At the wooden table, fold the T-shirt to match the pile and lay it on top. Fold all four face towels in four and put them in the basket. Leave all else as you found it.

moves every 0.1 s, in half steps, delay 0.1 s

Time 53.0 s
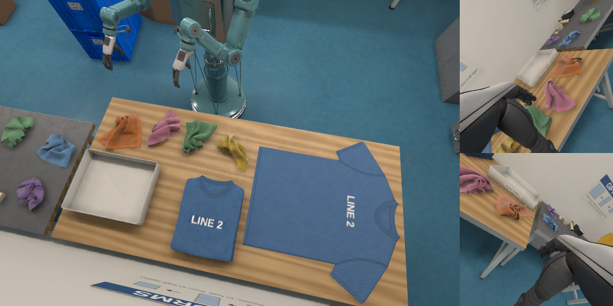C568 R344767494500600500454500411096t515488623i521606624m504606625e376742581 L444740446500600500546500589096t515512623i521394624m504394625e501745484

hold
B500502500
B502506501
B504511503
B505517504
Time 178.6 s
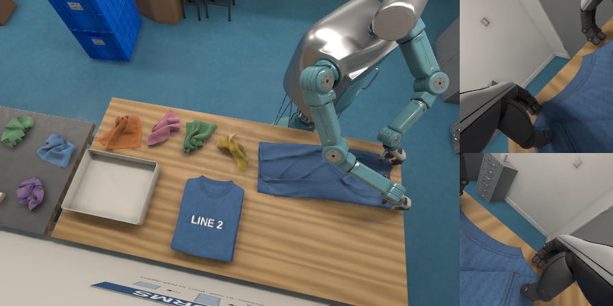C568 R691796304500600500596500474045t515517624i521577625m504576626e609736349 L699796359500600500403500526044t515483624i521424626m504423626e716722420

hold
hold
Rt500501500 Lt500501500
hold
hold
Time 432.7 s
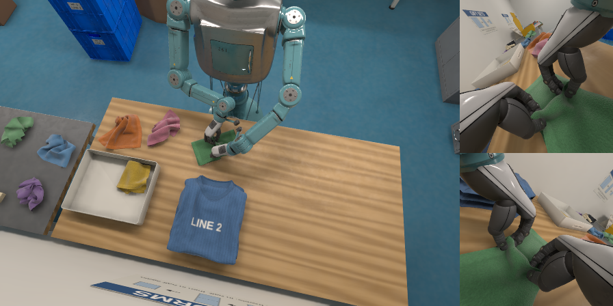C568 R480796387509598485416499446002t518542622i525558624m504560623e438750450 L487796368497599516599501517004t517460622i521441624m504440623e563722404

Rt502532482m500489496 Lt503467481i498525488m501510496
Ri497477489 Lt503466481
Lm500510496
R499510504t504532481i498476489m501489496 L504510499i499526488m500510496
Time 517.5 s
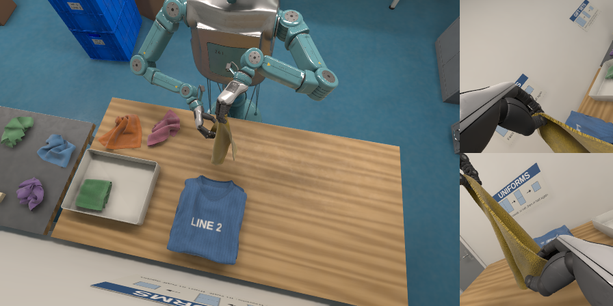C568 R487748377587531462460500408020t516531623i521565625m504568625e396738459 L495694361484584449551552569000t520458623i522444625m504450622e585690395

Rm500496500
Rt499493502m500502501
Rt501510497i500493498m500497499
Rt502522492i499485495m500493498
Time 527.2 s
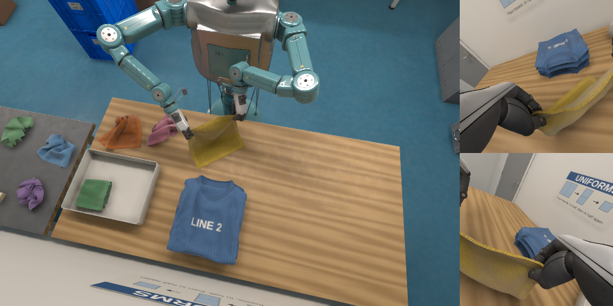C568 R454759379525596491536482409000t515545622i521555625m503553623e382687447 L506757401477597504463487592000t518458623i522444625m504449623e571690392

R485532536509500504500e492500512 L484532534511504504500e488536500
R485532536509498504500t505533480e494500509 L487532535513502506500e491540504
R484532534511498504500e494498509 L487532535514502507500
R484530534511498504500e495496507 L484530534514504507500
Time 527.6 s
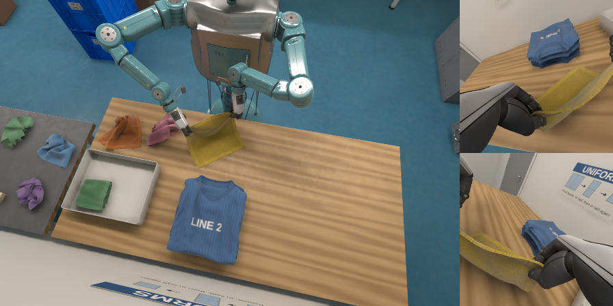C568 R451766387522597497538489408000t515545622i521555625m503553623e380689450 L502764409474596513465478591000t518458623i522444625m504449623e568697392

R487530535511498506500e497498505 L485530536513504506500
R488526533511498506500e494504509 L486528531511502504500
R487522527509498504500e491510514 L489524527511502504500
R490518520507498503500e492512512 L492518522509502504500
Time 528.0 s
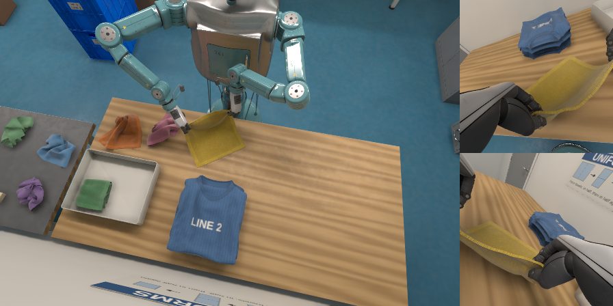C568 R448772394519598505539497408000t515545622i521555625m503553623e379689452 L499770416470593522468469590000t518458623i522445625m504449623e566703392

R495512515 L495512515
R498506509502500502500 L498506509502500502500
L498502502
R500500500
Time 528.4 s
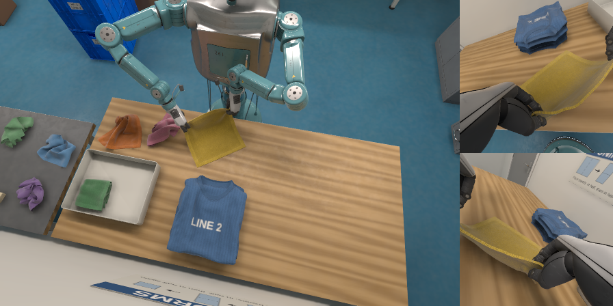C568 R446774397518598508540500408000t515545622i521555625m503553623e378691454 L498772419469592525469465589000t518458623i522445625m504449622e565706393

hold
L500500500
hold
hold
R500500498
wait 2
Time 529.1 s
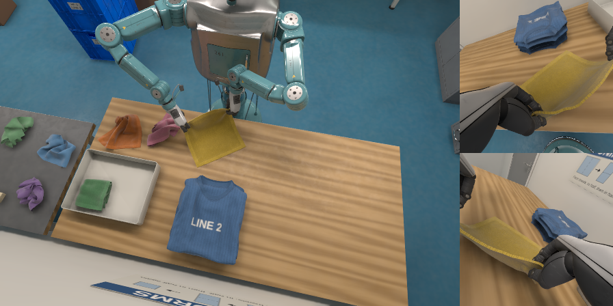C568 R446774397518598508540500408000t515545622i521555625m503553623e378691454 L498772419469592525469465589000t518458623i522445625m504449622e565706393

hold
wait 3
R500498492502498502500 L502500491
R502496481504496501500e514492479 L504500481
R508496466507496503500e518488470 L508500468502498502500
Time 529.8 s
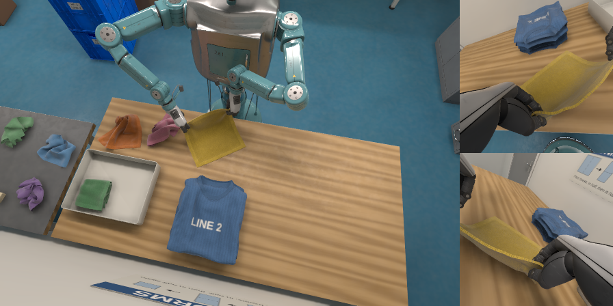C568 R446774396517598509540502409000t515545622i521555625m503553623e378690453 L498772418469592525469465589000t518458623i522445625m504449622e566706393

R510496459509494504500e527492460 L509500462502496502500
R512496457511494504500e529496460 L510500459502496502500
R512498459509494504500e528504464 L513500461
R515502460509496502500e528512466 L515502460502498500500
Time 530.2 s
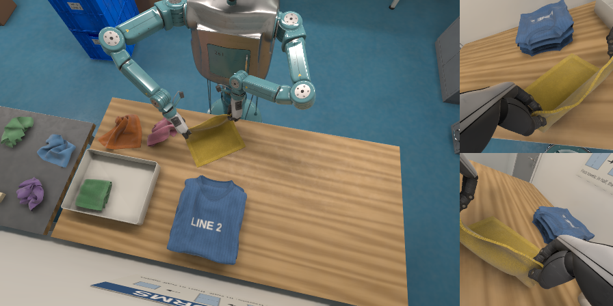C568 R448773388514598516544509411000t515545622i521555625m503553623e383688445 L500772410467591526467464587000t518458623i522445625m504449622e572704393

R517506460507498503500e530514466 L517506460
R519510460507500503500 L517510462502500502500
R519516462507498505500 L519516464
R519516462505498505500 L519518464
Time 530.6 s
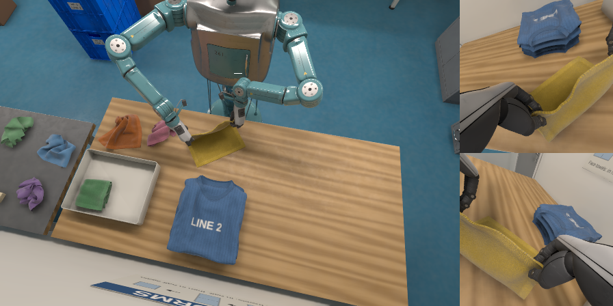C568 R452774379512597522545515412000t515545622i521555625m503553623e390691438 L504773402467591527467462587000t518458623i522445625m504449622e579702394

R517518464505498503500 L517518464
R516518466507500503500 L516520466
R516522468507500503500 L516522468502500502500
R516524468505498503500 L517524470
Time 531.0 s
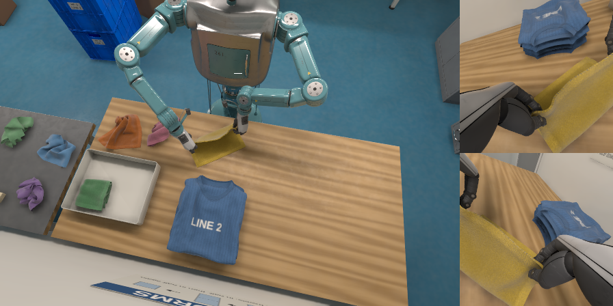C568 R456778372509596527546520413000t515545622i521555625m503553623e398695431 L507778394467590527467462587000t518458623i522445625m504449622e584703396

R514526469505498503500 L515528471
R513530471507498505500 L513532473502502502500
R513532471507498505500 L511532473e505506503
R513530473505498503500 L513532473
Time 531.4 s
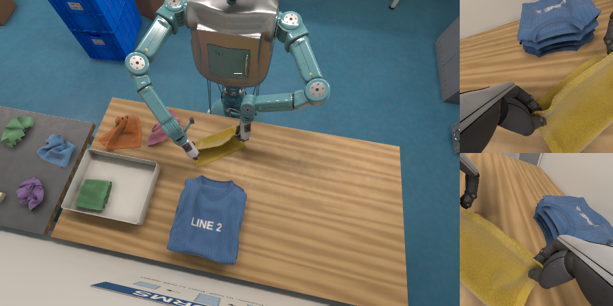C568 R458784366506595532547526415000t515545622i521555625m503553623e407701426 L510784388466589529469460586000t518458623i522445625m504449622e587705397

R513530473505500503500 L511530473502500502500
R512528477505500503500 L512528477
R510524480505498503500 L511526482502500502500
R505518485 L507520486
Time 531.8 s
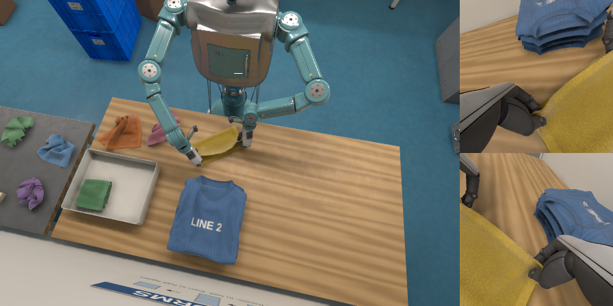C568 R461790361504593536547530417000t515545622i521555625m503553623e417708423 L513790383466589531469458585000t518458623i522445625m504449622e588707398

R504512491502500502500 L504514489502500502500
R503508495
L502502498500500500500
L500500500
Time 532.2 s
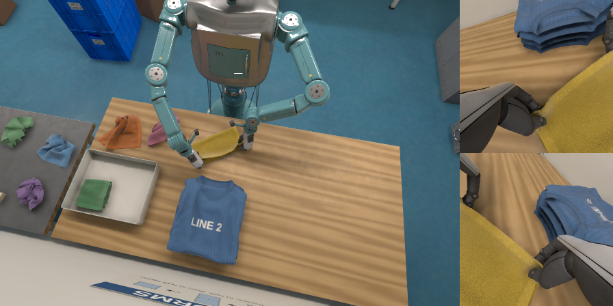C568 R462793359503593538547532417000t515545622i521555625m503553623e424712421 L513793381465588532470457585000t518458623i522445625m504449622e588709398

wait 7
Rt505530482i498476487m501491496 Lt503466480i497525487m501507496
Rt503517492i499485494m501496499 Lt500479490i498515493m501502499
Rt501499500i499498499m501503501 Lt498498499i499503499m500496502
Rt500491502i499503500m501505502 Lt497507501i499497500m500493503
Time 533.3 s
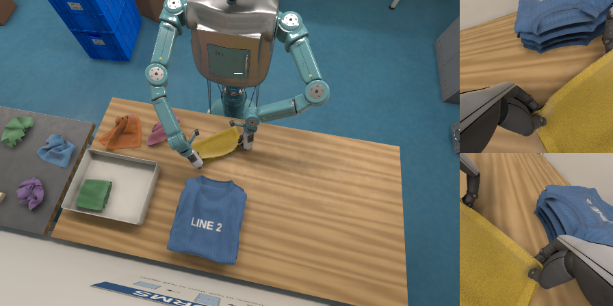C568 R462793359503593537547532417000t516545622i522555625m504553624e424712421 L513793381465588532469457585000t518458623i522444625m505448623e588709398

Rt499490502i498503500m500505502 Lt497507501m499493503
Rt500490502i499502500m500504501 Lt498507501i499497500m500494502
Rt500492501i500505500m500505500 Lt499506500i500495500m500494500
hold
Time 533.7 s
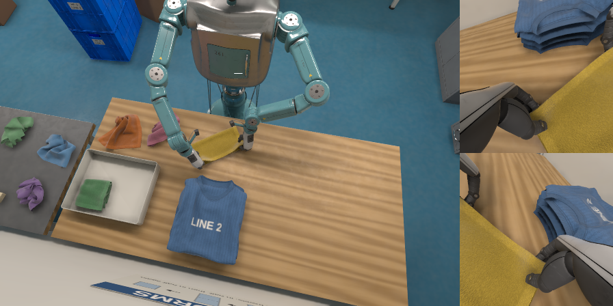C568 R462793359503593538547532417009t515534624i521558625m504559625e424712421 L513793381465588532469457585009t515465624i521441625m504441626e588709398

Rt500498500 Lm500498499
Lt500501500
Rt500496500i500504500m500504500 Lt500505500i500496500m500496500
Ri500504500
hold
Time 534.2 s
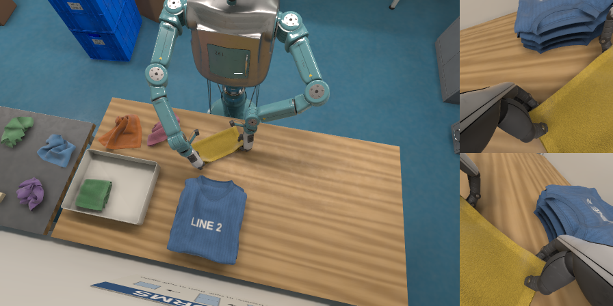C568 R462793359503593538547532417017t515531624i521563625m504563625e424712421 L513793381465588532469457585017t515469624i521437625m504437625e588709398

hold
Rt500496500i500504500m500504500 Lt501504500i500495500m500496500
Ri500504500m500505500
Rm500504500
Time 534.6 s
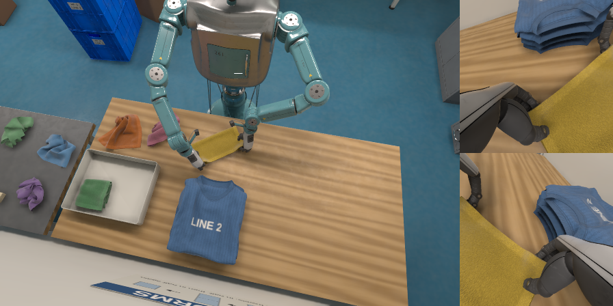C568 R462793359503593538547532417027t515526625i521568625m504568625e424712421 L513793381465588532469457585027t515474624i521432625m504432625e588709398

hold
Rt500496500i500504500m500503500 Lt500505500i500496500m500495500
Rt500495500i500504500m500504500
Ri500504500
Lm500499500
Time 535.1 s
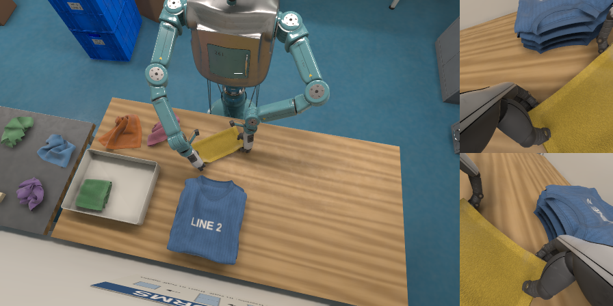C568 R462793359503593538547532417036t515521625i521572625m504572625e424712421 L513793381465588532469457585037t515479624i521427625m504427625e588709398

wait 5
Rt501500500
hold
hold
R502482498e506486501 L502482498e500484502
R503464493 L503464493e506472501
R504448491 L504448491
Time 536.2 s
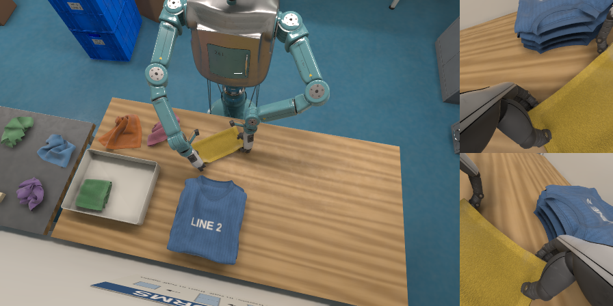C568 R462792359503593538547532417040t515519624i521574625m504574625e424711421 L514792381465588532469457585040t515481624i521426625m504426625e588707399

R505448493 L504448491500502500500
R502458498498508500500 L500458488496514501500
R499476506494516499500t500499500i500501500m500501500 L498476488492526500500t500501500i500499500m500499500
R497486515491518498500 L494486489490532500500
